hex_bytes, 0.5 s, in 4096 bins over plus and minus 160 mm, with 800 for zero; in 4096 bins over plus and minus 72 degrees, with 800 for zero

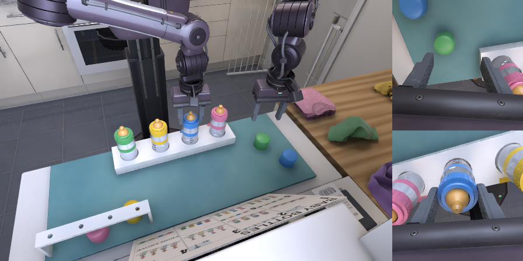R 0 530 538, 0 100 0, -98 0 -18, 53. L 230 486 516, 0 100 0, -100 0 -9, 66. Base. Camera 670, 2 73 68, 100 -3 0

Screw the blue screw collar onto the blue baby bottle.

8028017F98027FEE8A9C5800800800800800800662800800800
